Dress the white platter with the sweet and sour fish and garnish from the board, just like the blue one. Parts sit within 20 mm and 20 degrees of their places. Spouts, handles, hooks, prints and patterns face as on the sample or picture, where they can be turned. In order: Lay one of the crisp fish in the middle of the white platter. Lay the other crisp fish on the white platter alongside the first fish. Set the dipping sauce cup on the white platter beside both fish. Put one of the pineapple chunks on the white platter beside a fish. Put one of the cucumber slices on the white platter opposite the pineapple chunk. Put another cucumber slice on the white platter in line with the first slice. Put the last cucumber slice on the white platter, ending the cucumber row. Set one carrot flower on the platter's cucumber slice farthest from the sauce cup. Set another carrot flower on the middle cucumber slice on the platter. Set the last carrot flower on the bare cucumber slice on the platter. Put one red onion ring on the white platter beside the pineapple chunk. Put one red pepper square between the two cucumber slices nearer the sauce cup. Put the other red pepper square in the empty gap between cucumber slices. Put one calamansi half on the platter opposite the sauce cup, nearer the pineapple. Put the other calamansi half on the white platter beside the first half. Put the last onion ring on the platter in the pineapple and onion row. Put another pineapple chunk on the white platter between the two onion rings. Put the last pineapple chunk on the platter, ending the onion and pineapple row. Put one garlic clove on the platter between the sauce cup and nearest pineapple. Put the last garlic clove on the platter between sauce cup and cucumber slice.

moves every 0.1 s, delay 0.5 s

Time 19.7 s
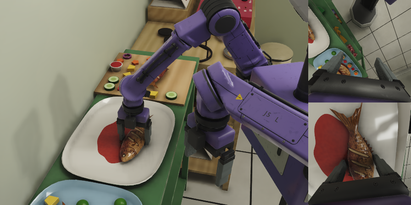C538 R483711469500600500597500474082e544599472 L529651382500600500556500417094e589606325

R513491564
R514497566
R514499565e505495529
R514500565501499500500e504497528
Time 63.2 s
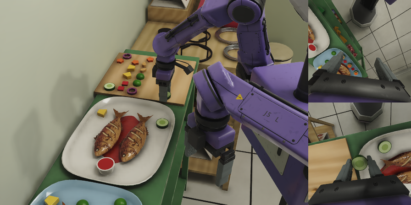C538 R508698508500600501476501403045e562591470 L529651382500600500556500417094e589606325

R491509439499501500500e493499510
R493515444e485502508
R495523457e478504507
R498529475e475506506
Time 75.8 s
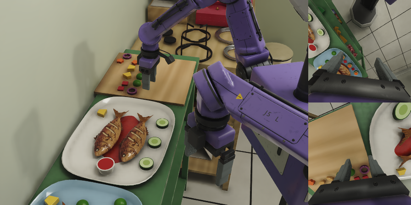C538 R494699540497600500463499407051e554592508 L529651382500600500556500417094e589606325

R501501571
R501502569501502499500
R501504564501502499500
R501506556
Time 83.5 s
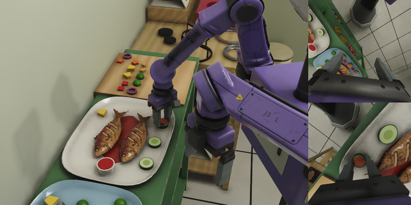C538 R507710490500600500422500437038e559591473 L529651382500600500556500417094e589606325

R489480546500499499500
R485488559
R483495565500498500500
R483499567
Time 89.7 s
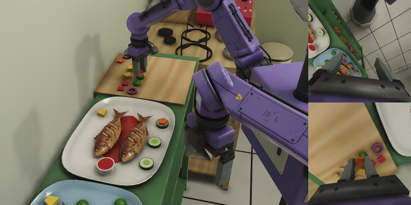C538 R486698548499600500442500419031e546596508 L529651382500600500556500417094e589606325

R511501434499491500500
R510500433499491499500
R510500433499491499500
R510501433499490500500
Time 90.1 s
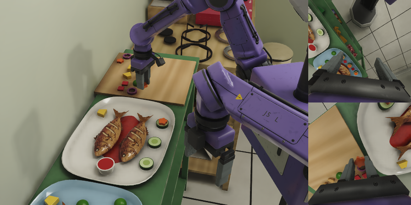C538 R490698525500600501451500413031e552592495 L529651382500600500556500417094e589606325

R510502433499491500500
R511504434499491500500
R510507437499493499500
R509512442499494499500
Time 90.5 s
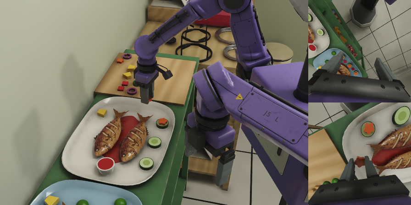C538 R494698502500600501460500408031e558589485 L529651382500600500556500417094e589606325

R506520457e491505491
R504526473499498500500e484506497
R502526487
R501521495
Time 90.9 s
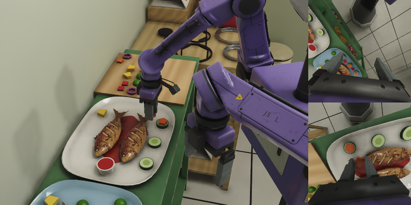C538 R498698483499600501469501405031e562589478 L529651382500600500556500417094e589606325

hold
R500505499
hold
hold
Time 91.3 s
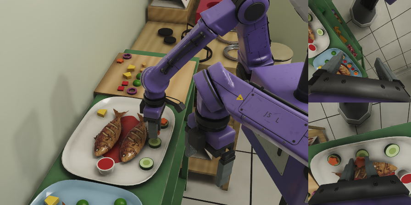C538 R500704467500600501474501403031e560591473 L529651382500600500556500417094e589606325

R500500500
R500500500500500500510
R500500500500500500507
R500499500
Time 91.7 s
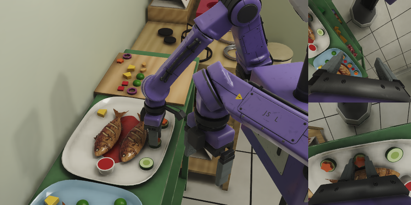C538 R501710465500600500474500403031e557592473 L529651382500600500556500417094e589606325

R500493500
R499485502
R498477509
R495473519500499500500
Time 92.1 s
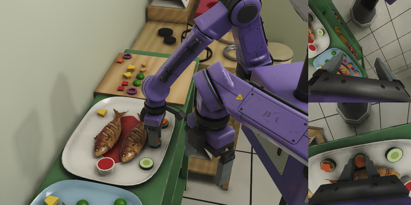C538 R501710465500600500474500403041e557592473 L529651382500600500556500417094e589606325

R491477535499497501500
R486483549499495503500
R483491559499494504500
R482496563499492505500
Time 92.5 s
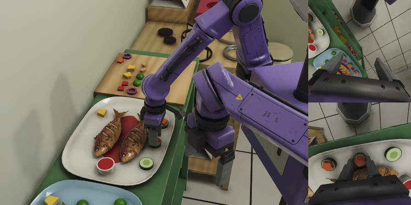C538 R501708466500600500474500403038e558592473 L529651382500600500556500417094e589606325

R482499563499491505500
R482500563500491506500
R482500563500491506500
R482500564500491506500
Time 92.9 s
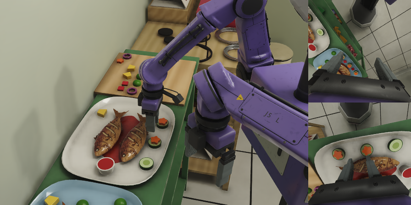C538 R497699478498600499478498402038e561589484 L529651382500600500556500417094e589606325

R482501564500491506500
R482501564500491506500
R482501564500491507500
R481500564501491507500e494514534
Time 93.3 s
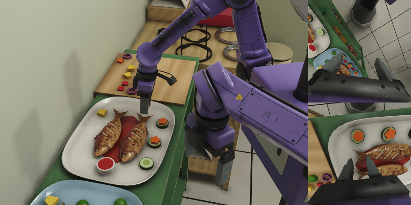C538 R490698500492600496488495401038e558589498 L529651382500600500556500417094e589606325

R481500564501491507500e489514524
R481499564501491506500e484515518
R481499563501491506500e484518520
R481500563501491507500e486521525
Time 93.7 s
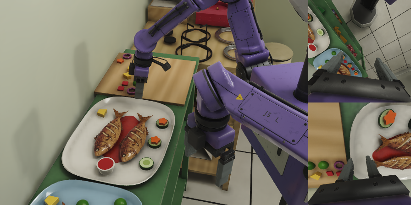C538 R483698522485599494500493400038e556593514 L529651382500600500556500417094e589606325

R481500564501491507500
R482500564501492507500
R482499564501492507500
R481500563502492507500
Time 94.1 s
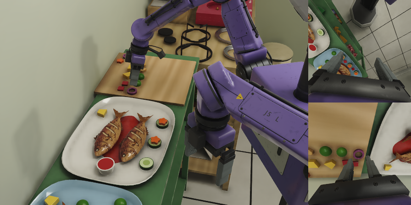C538 R477698541479597492510494401038e553597521 L529651382500600500556500417094e589606325

R481501561502492507500
R482503558502493506500
R485505552501495505500
R488507544501497504500
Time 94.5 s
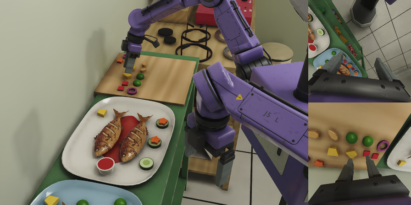C538 R470698566472596489522495403038e549609535 L529651382500600500556500417094e589606325

R491509533
R494509522
R497506512
hold
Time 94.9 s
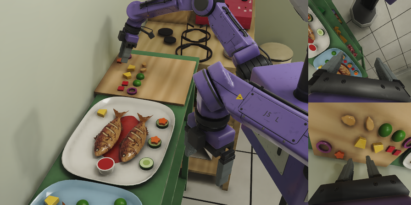C538 R464699584467594487531498405038e546621544 L529651382500600500556500417094e589606325

R499500501
hold
hold
R500508500
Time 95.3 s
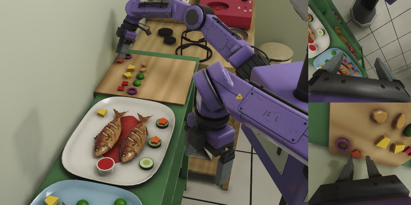C538 R460702597465593487534499406038e540636548 L529651382500600500556500417094e589606325

R500516500
R501521500
R500518501
R500512501
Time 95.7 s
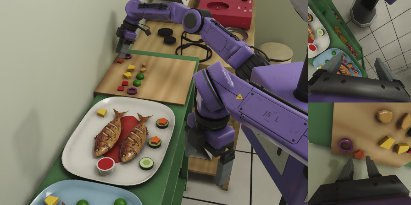C538 R460702598464593487534500406038e539639548 L529651382500600500556500417094e589606325

hold
hold
hold
R501500499500500500497
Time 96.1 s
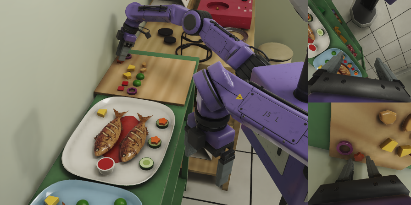C538 R460707598464593487534500406038e539641549 L529651382500600500556500417094e589606325

R500500500500500500496
hold
R500499500500500500497
hold
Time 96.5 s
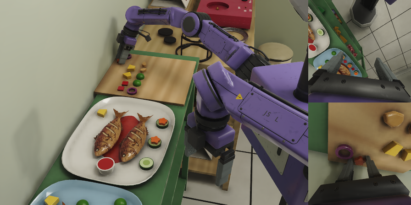C538 R460710599464593487534500406038e539642549 L529651382500600500556500417094e589606325

R500500499500500500497
R500500500
hold
R500500500500500500496
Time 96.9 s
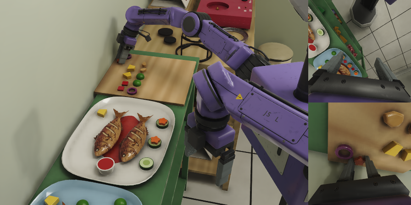C538 R460710599464593487534500406032e539642549 L529651382500600500556500417094e589606325

R500500499500500500509e503501503
Re507503506
Re509505508
Re510507508
Re510508508
Re509510508
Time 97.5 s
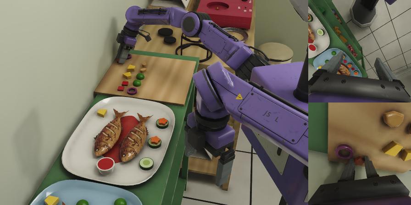C538 R460710599464593487534500406031e539642549 L529651382500600500556500417094e589606325

Re508510507
Re507510506
Re507510506
Re506510505
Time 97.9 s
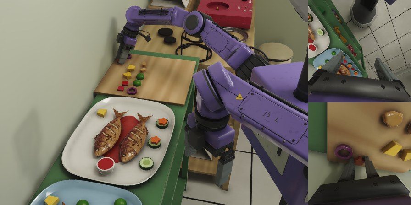C538 R460710598464593487534500406031e542644552 L529651382500600500556500417094e589606325

Re505509504
R500495501
R500488500
R502479493e513498507
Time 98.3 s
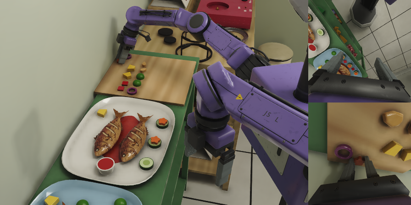C538 R460710598464593487534500406031e545647554 L529651382500600500556500417094e589606325

R504472481
R508473465
R510477449
R511485438500499500500e536545513 Le500499500
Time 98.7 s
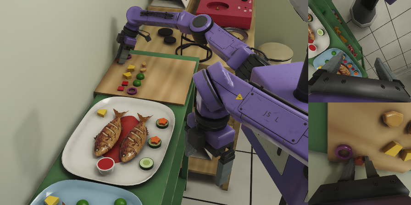C538 R460709599464593487534500406031e546649555 L529651382500600500556500417094e589606325

R511490434
R514495434
R515497433
R515499432
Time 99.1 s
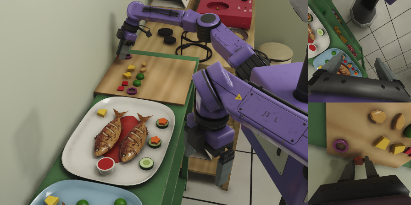C538 R462700591465593487533500406031e558654561 L529651382500600500556500417094e589606325

R515501432
R514503431
R514502431499499499500
R514502431
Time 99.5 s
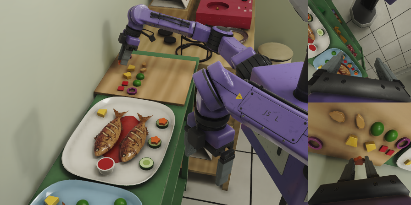C538 R465697572464592488534501406031e565665563 L529651382500600500556500417094e589605325

R515502431
R515502430
R515502430
R515503431
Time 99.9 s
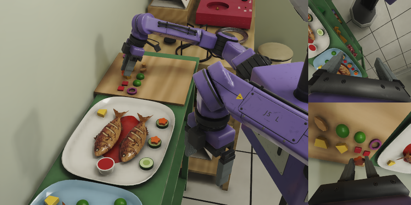C538 R471696546464592488533501406031e570671563 L529651382500600500556500417094e589605325

R515503431499498499500
R515503431
R515502431
R515503431
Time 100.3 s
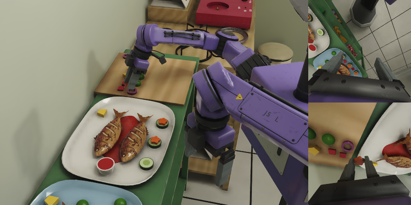C538 R476696523463592488534501406031e569667563 L529651382500600500556500417094e589605325

R516503431e462447480
R516503431e459443471
R515502432e459443464
R515503432499499498500e458449457
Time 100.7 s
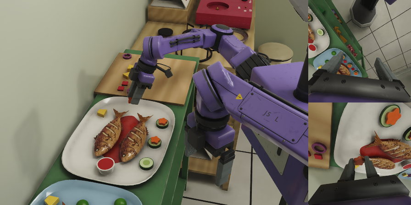C538 R480696502463592488534501406031e563661563 L529651382500600500556500417094e589605325

R515504432e459455450
R515507433e461462446
R515512436e464471443
R512519448e469483451
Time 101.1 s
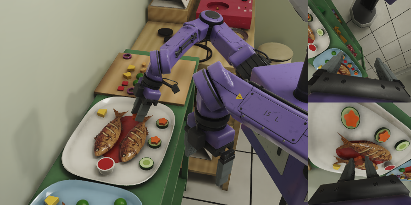C538 R485696478463592488535501406031e550643556 L529651382500600500556500417094e589605325

R509527465e476495463
R506529481e482503477
R503526493e488507488
R502518498
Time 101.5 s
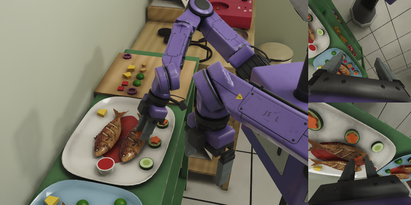C538 R491697453464592487535501406031e533624534 L529651382500600500556500417094e589605325

R501510500
hold
R501501500
hold
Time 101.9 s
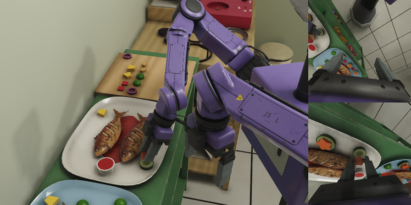C538 R494705441464592487536500407031e526623524 L529651382500600500556500417094e589605325

R500500500500500500510
R500500500500500500507
hold
R500496500
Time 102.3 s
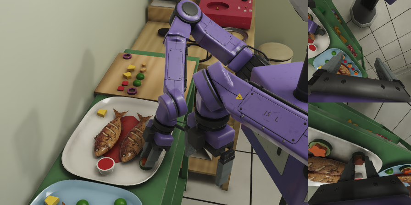C538 R494709440465593486536500407031e526624524 L529651382500600500556500417094e589605325

R500489501
R499481509
R497476521501500499500
R494477538502499497500e523508538
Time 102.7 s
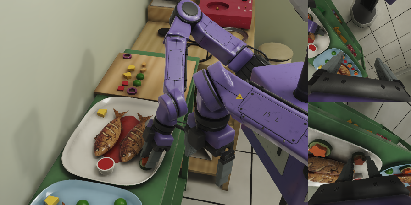C538 R494709440465593486536500407038e526624524 L529651382500600500556500417094e589605325

R492481552502499495500e528518547
R490489562503498493500e531526550
R490495567504498492500e532530546
R490499568504498492500
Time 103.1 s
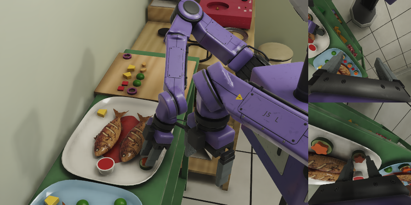C538 R494704442465593486536500407038e529622527 L529651382500600500556500417094e589605325

R490500567504498492500
R490501567504498492500
R490501568504498492500
R490502568504499492500
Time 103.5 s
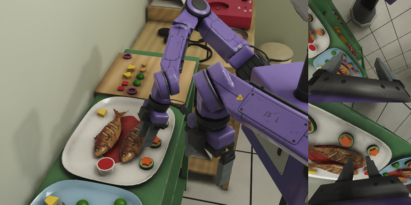C538 R490698460471595488537500407038e539630544 L529651382500600500556500417094e589605325

R489501569504499492500
R490501568505498492500
R490501568505498492500
R490502567504498492500
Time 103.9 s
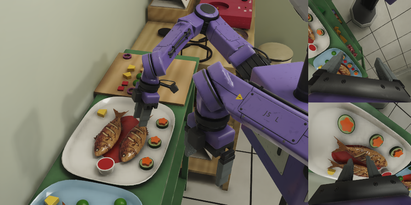C538 R486698483480598491540500408038e549642556 L529651382500600500556500417094e589605325

R490503566504498492500
R491504561504499494500
R492506553503499495500
R493508541
